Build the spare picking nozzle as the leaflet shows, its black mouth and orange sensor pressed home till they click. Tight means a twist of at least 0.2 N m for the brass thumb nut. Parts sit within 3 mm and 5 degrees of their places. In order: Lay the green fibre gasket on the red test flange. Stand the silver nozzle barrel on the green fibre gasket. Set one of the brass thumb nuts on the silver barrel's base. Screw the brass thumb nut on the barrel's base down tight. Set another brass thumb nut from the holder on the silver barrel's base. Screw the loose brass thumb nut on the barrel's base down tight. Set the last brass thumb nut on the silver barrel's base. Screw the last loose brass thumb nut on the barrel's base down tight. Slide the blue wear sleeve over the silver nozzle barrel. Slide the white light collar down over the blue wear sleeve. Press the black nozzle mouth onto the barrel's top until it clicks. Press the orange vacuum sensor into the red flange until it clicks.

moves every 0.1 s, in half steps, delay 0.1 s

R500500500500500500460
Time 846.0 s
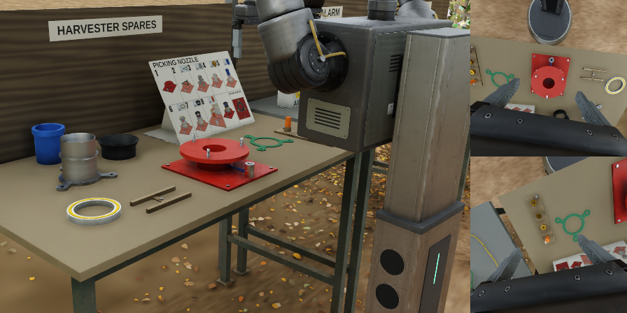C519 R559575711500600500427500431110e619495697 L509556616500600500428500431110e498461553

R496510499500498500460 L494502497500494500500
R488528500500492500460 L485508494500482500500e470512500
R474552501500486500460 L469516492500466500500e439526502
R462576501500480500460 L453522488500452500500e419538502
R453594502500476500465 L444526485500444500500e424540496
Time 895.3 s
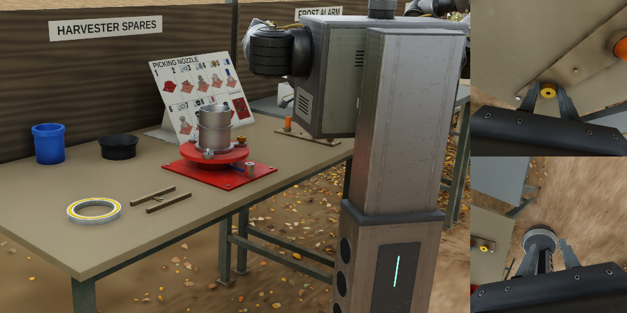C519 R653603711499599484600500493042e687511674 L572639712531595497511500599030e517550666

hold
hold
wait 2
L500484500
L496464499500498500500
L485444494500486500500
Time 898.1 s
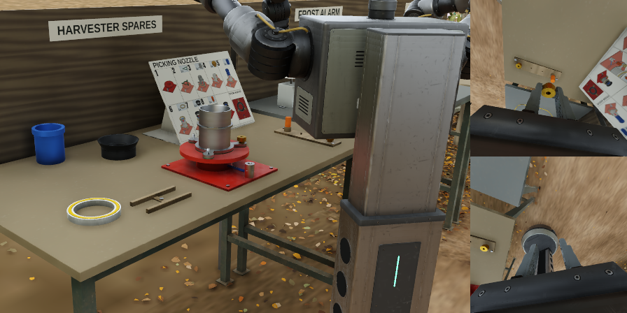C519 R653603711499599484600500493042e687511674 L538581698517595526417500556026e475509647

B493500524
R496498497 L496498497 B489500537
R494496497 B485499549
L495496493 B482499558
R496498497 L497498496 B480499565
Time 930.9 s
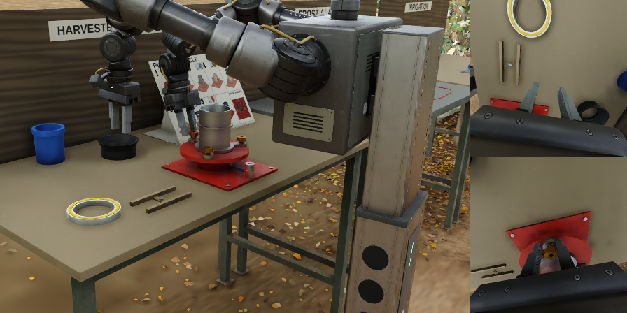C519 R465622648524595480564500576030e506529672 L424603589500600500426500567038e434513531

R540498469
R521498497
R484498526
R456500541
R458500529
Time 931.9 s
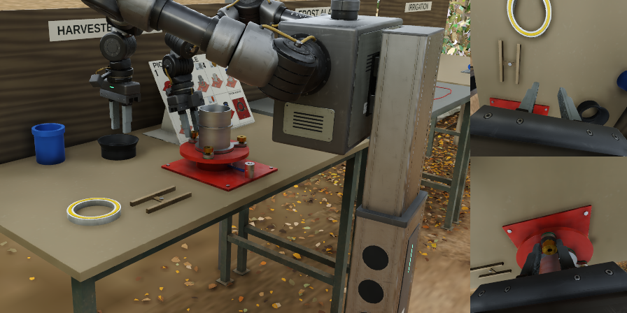C519 R469622645524595481564499576030e508529675 L424603589500600500426500568038e434513531

R482500528
R456502543
R458502527
R480502499
R518500470e503494504
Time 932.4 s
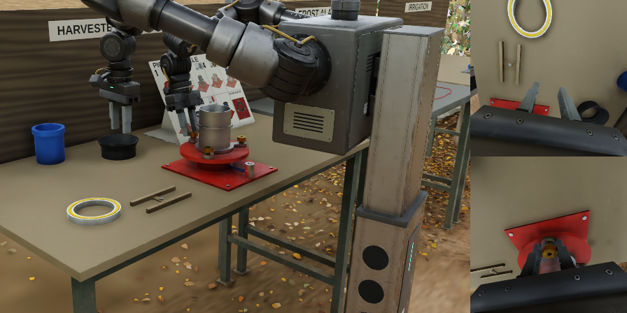C519 R465622649524595480564500576030e507530673 L424603589500600500426500567038e434513531

R546498458e517490526
R542498469
R521498497
R482500526
R456500543
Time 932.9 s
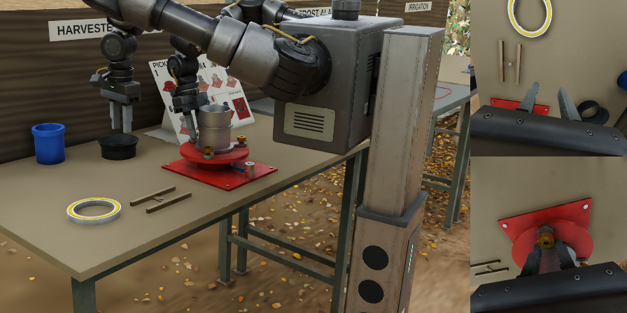C519 R472622644523595481564500577030e509529677 L424603589500600500426500568038e434513531

R465500536
hold
R499500504
hold
hold
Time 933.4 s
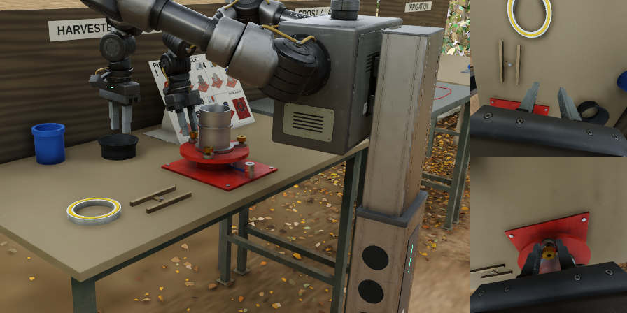C519 R465622649523595480564500576030e507530673 L424603589500600500426500567038e434513531

R497500494
R496500485
R518500468
R542500459
R542498469
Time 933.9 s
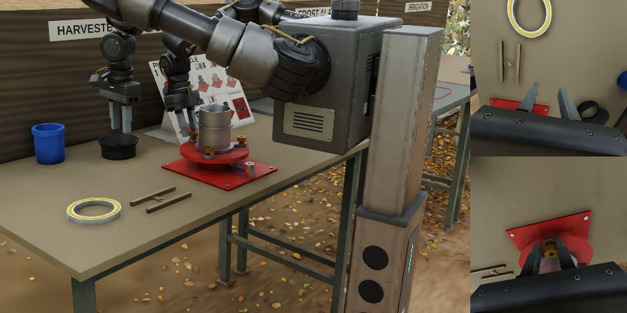C519 R466623647524595481565499576031e507530673 L424603589500600500426500568038e434513531

R523498497
R484500526
R456502541
R458502529
R478502501
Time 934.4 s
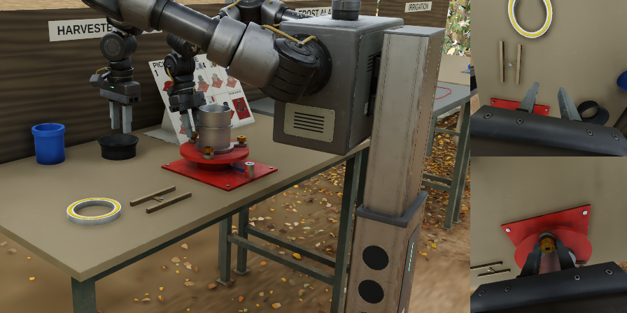C519 R467622647523595480564500577030e508530675 L424603588500600500426500567038e434513531

R516500470
R546498458
R543498467
R521498497
R484500528
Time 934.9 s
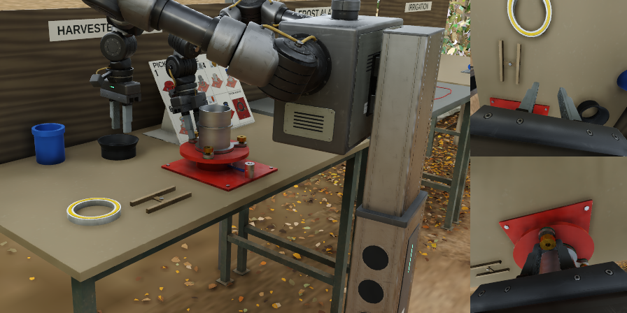C519 R471623643523595481564500577030e509530676 L424603589500600500426500568038e434513531

R456502541
R458502529
R480502499
R518500470
R546498458e517490526
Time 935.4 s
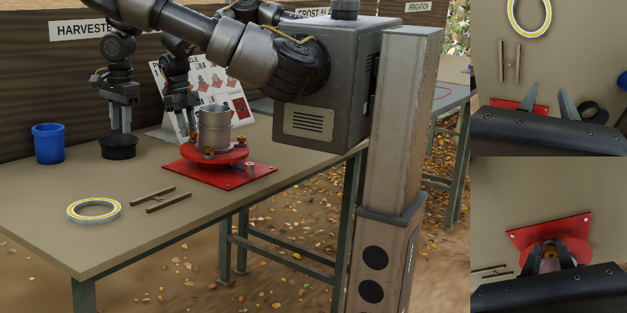C519 R464623648524595480565500576030e506531672 L424603589500600500426500567038e434513531

R540498469
R518498498
R484500528
R456500543
R458500527
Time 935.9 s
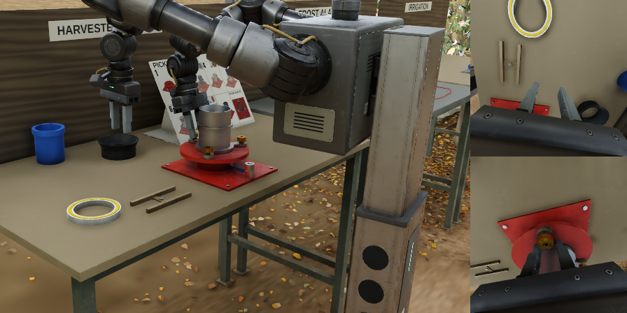C519 R470623645523595480564500577030e509530676 L424603588500600500426500567038e434513531

R480500499
R518500470
R546500458
R543498467
R521498495
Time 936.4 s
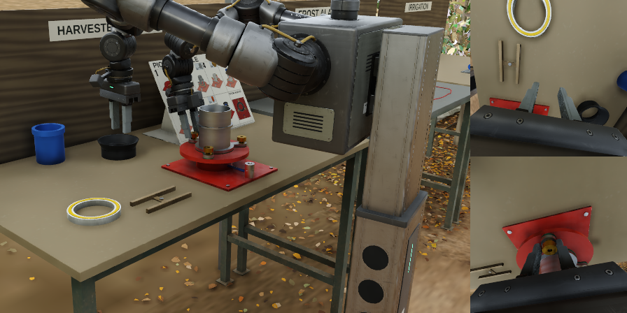C519 R469623645524595481564499577030e508530675 L424603589500600500426500568038e434513531

R484500526
R458502541
R473502525
R501500494
R512498483
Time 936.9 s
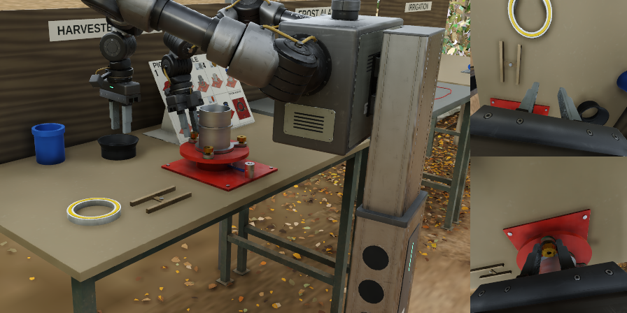C519 R466623648524595480564500577030e507531674 L424603588500600500426500567038e434513531

hold
hold
R500500500500500500470
hold
R500500500
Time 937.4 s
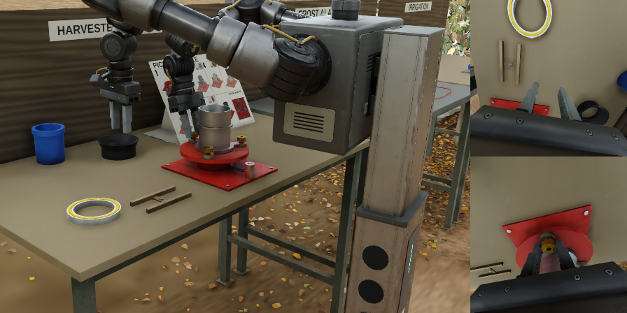C519 R468623646523595481565500576030e508530675 L424603589500600500426500567038e434513531

hold
R500500498500502500500
R500500498500514500500
R498500498500530500500
R498500498500538500500
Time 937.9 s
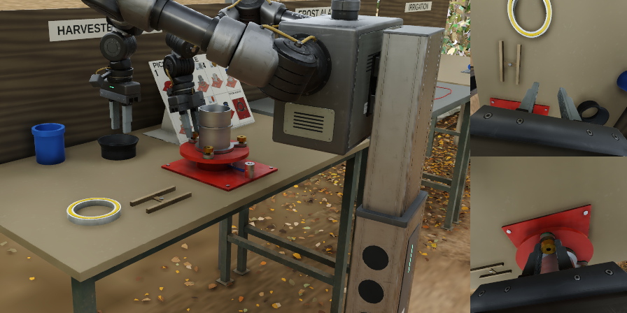C519 R468623646523595480567500574026e508531676 L424603589500600500426500567038e434513531

R498500500500540500500
R500500498498540500500
R500500498500540500500
R500500498500540500500
R498500500500540500500
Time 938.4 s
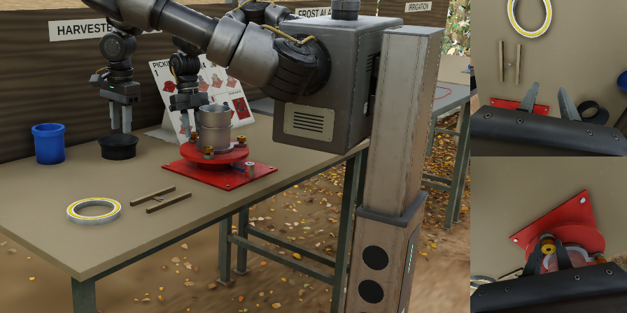C519 R468623646515595473588500548025e513535684 L424603589500600500426500567038e434513531

R498500500498528500500
hold
R500500500500504500500
hold
R500500500500502500512
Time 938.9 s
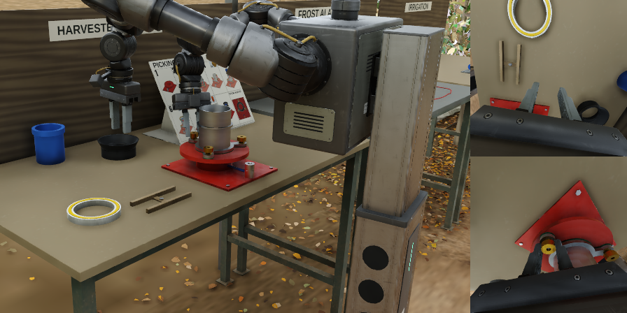C519 R468623646510595471595500532026e516537688 L424603589500600500426500567038e434513531

hold
hold
hold
R500498500 L498500498500498500540
R499484504 L483502492500488500540
R501470510502500502500 L462506481500476500540
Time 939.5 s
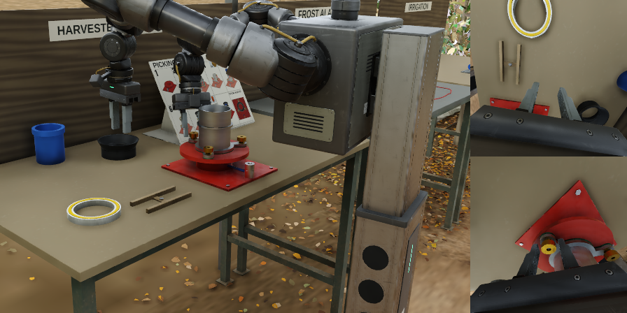C519 R468623646510595470595500531038e516537689 L424603589500600500426500567042e434513531

R513462522502492516500e538466535 L435510469500462500540
R528462534500484530500 L415514459500448500539
R539462541497478538500 L405514455500440500500
R545464542495476542500 L401514455500438500500
R547462540492476545500 L399516453500438502500
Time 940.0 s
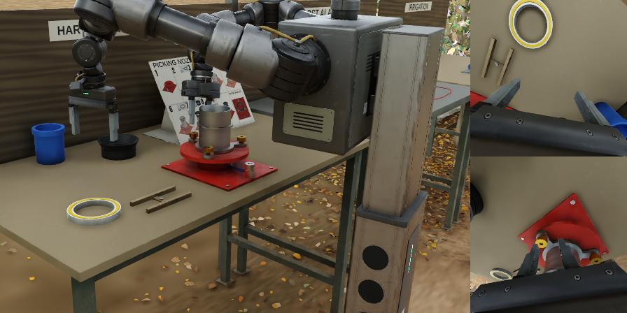C519 R473614652495596471590517540038e530531700 L406606580500600500406500534110e431518527

R548462536490476545500 L400518451500438502500
R548460536488476543500 L401516453500438502500
R548462536484476542500 L411512458500444502500
R546464534483478538500 L431510469500458502500
R543468530484480532500 L456508482500472500500
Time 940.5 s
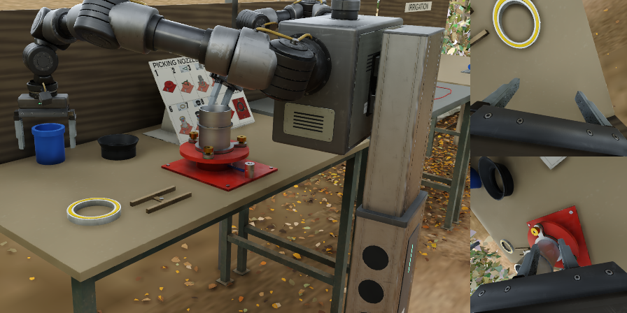C519 R485603662465584458564554554038e565535719 L380610568500600500402500480110e429528533

R531474522487484524500 L477504491500486500500
R521484513490490517500
R507490505495494507500 L496500497500500502500
hold
R498500500500500500500
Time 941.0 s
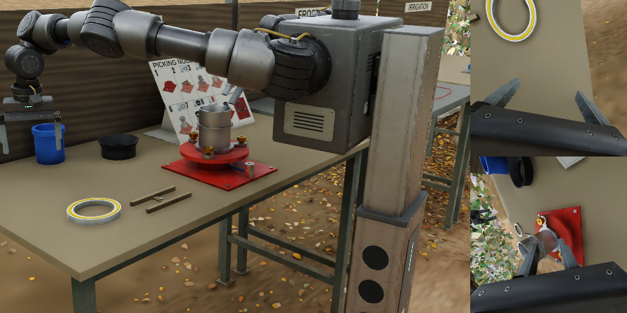C519 R493598668455571446545571555038e585540722 L374611565500600500406500467110e430532539

R500502500
hold
hold
hold
B504500495
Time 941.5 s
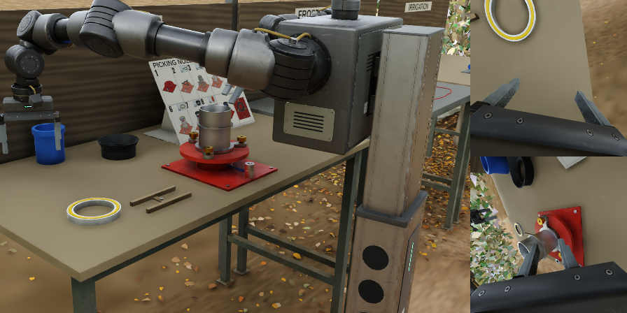C519 R493598668455571446545571555038e585540722 L374611565500600500406500467110e430532539

B514500482
L499502506 B527499465
R497504510 B538498452
R496506512 B546498444
L499502506 B548498442
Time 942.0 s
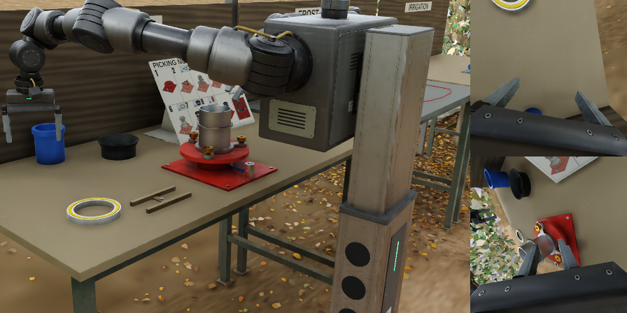C519 R496597680450571451550570550038e592540726 L367611591500600501403500477110e420532559

B544498445
B534499455
B521500472
L503494492
R499496490 L500496488
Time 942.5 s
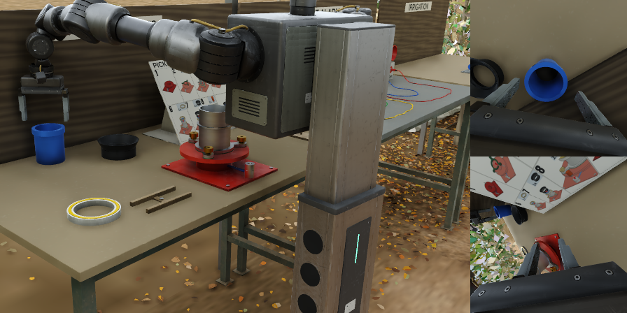C519 R500598705442571460558571540038e604540732 L358611640500600499400500494110e405532598

R499496490
hold
hold
hold
hold
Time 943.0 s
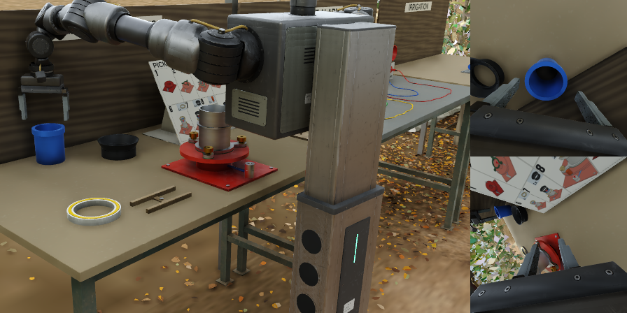C519 R501598704442571460558571541038e604540731 L358611639500600500400500494110e405532597

hold
hold
hold
L504512499
L509524495
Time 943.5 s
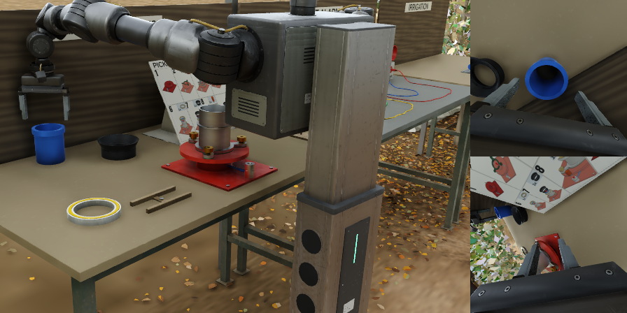C519 R501598704442571460558571540038e605540731 L358611639500600500400500495110e405532598

L507532493
L503532496
L502530500
L502524502
L500514500
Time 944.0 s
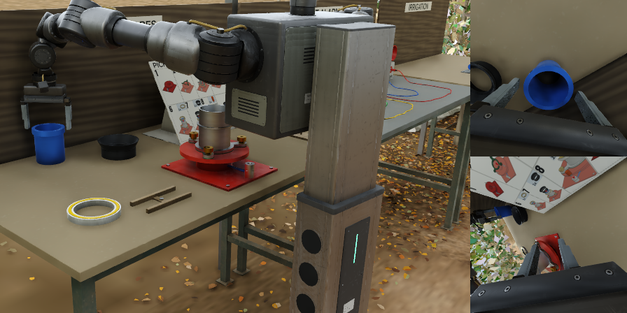C519 R501598704442571460558571540038e604540731 L360619638500600500400500495110e402536595

hold
hold
L500500500500500500493
hold
hold
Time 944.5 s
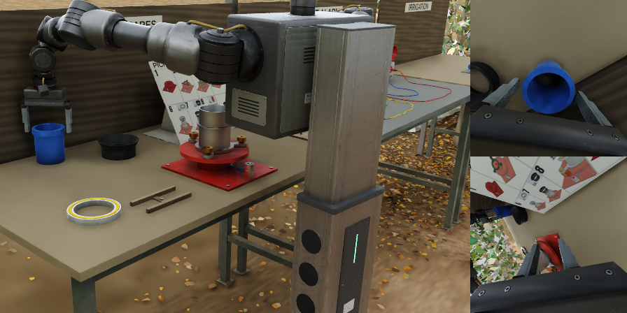C519 R501598704442571460558571540038e604540731 L360620638500600500400500495110e402537595

hold
hold
hold
hold
L500498500500500500493
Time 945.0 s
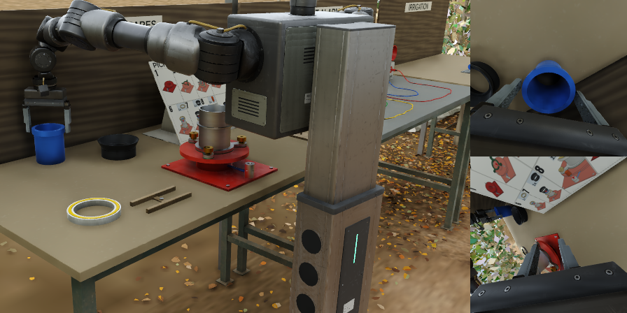C519 R501598704442571460558571540038e604540731 L360621638500600500400500495103e402537595

hold
L500500500500500500493
hold
hold
hold
L500500500500500500493
L500500500500500500504
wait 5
L504482501
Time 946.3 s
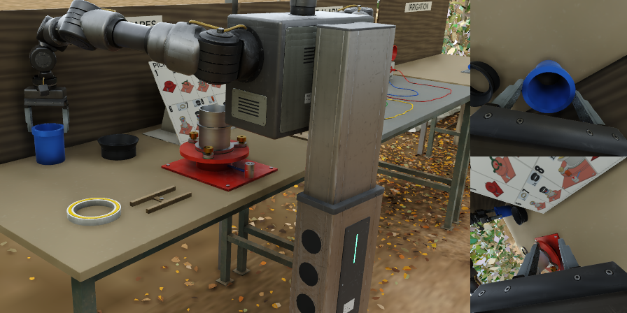C519 R501598704442571460558571540038e604540731 L360620638500600500400500495093e402537595

L510460501
L525434507
L545416514e504434482
L556406517e511420481
L560406516e518416486
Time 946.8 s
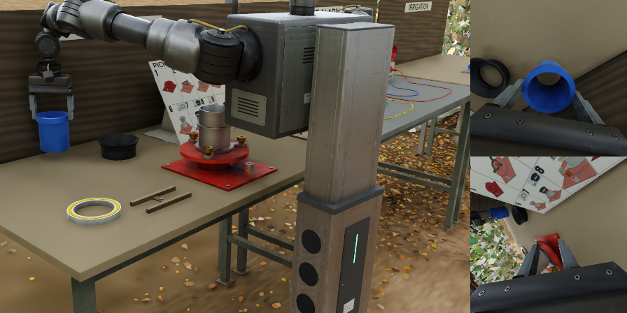C519 R501598704442571460558571540038e604540731 L365608640500600500400500495093e403528592

L560406518e527416491
L560406518e533420496
L564408518e538420499
L568410521e542426501
L574418522e546430504
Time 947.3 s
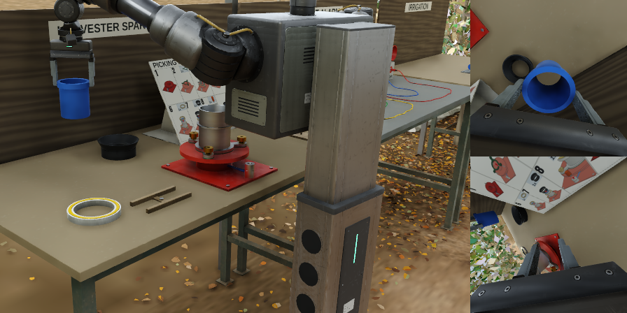C519 R501598704442571460558571540038e604540731 L381584645500600500400500494093e410506589

L580424524e546438506
L587438528e544446506
L595454529e541454507
L603476530e533470510
L607490532e526484516
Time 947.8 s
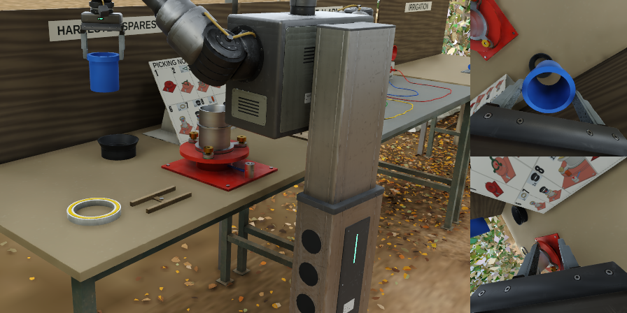C519 R501598704442571460558571540038e604540731 L403566651499600500400499494093e421490591

L606498534e523492523
L605500534e531486526
L607500532e541482529
L609498532e542486532
L603498532e538494535
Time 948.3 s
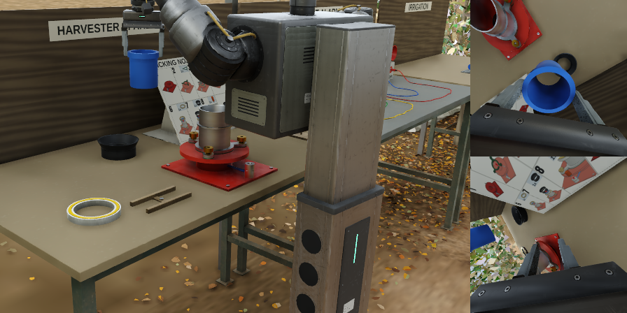C519 R501598704442571460558571540038e604540731 L431565660499600500400499494093e430486597

L593500528e536498535
L568500521e527500528
L545500514e518500518
L522500505e509500507
hold
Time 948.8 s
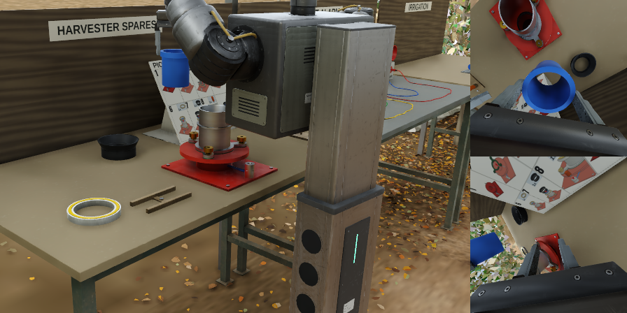C519 R501598705442571460558571540038e604540731 L453565666500600500400500494093e438485604

hold
hold
L500498500 B499500500
B492500500
B479500500
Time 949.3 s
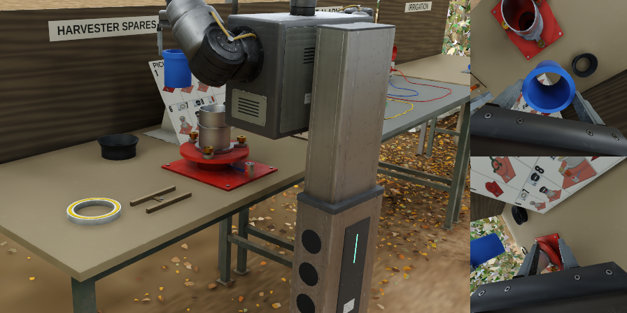C519 R501598704442571460558571540038e605540731 L454565666500600500400500495093e439485605

B464500503
B452499507
B444499508
B441499506
B443499504
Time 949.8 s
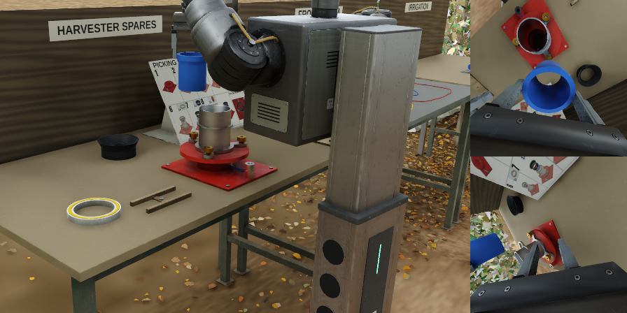C519 R515598690441571460558571540038e619541716 L468565652500600500400500495093e453485590

B449499504
B459499503
B473499502
B487499501
hold
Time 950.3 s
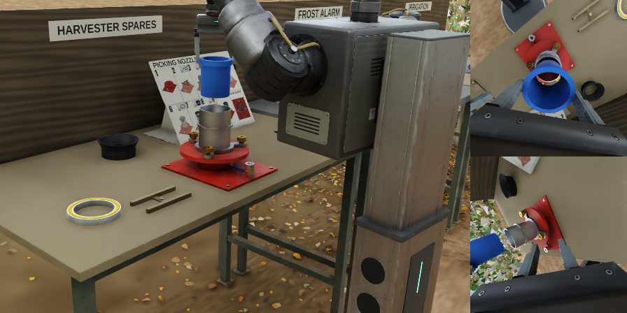C519 R532597671442571460558571541038e634541698 L484564632499600500400499494093e469485571

hold
hold
hold
hold
hold
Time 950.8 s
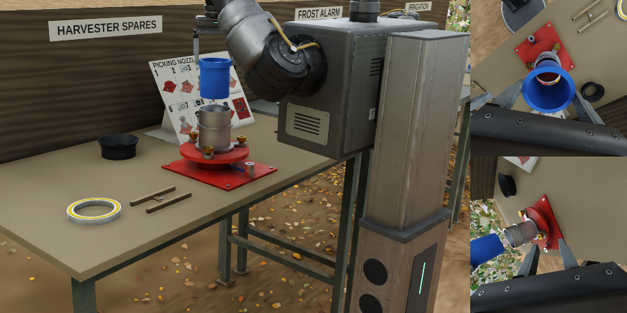C519 R531598671442571460558571541038e634541698 L483565633500600500400500494093e469485571

hold
hold
L500512502 B500500500
L502524500
L504528501
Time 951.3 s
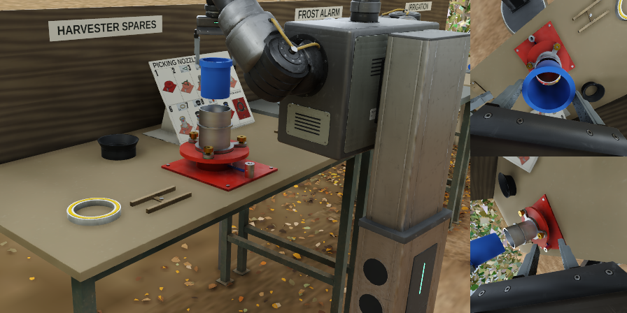C519 R531598671442571460558571540038e635541698 L484566633500600500400500494093e469485571

L502524500
L500516500
hold
hold
hold
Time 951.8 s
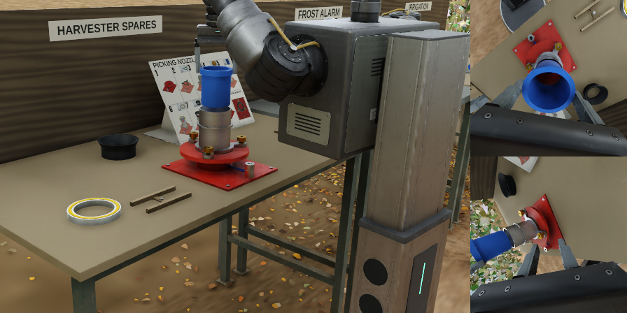C519 R531598671442571460558571540038e635541698 L484571633500600500400500494093e467488573

L500498500
L500500500
L500508500
L498516498
L498518498
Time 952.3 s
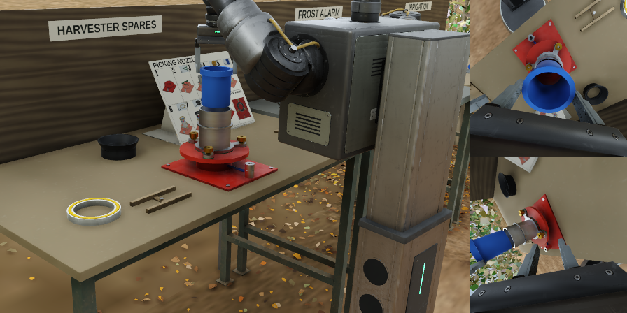C519 R531598671442571460558571541038e635541698 L484572633500600500400500494093e467489573

L500518498
L500528500
L500540500
L500552500
L500558500e486530514
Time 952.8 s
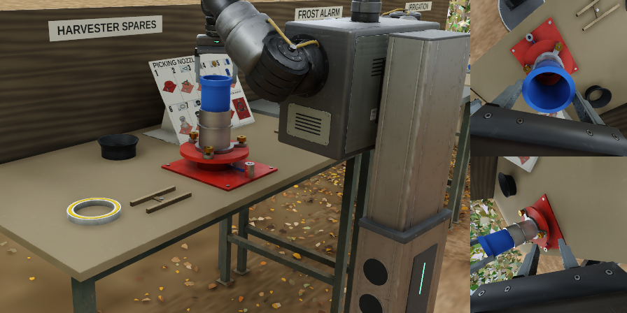C519 R531598671442571460558571541038e635541698 L484579633500600500400500494093e464493575

L500562500e488530515
L500558498
L500546498
L500532500
L500518500
